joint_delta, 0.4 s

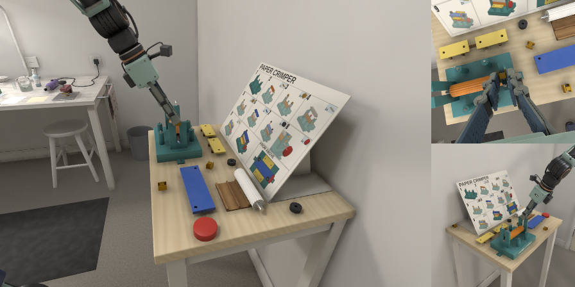R joints -15 43 27 96 -63 37 -98, 593 295 144, 46 0 -89, -1 -100 0, 16. Torso joints 391. Base. Camera 536 -332 399, 25 84 -49, 96 -28 2

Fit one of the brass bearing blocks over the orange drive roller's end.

R493510490500488490514494 B500500500
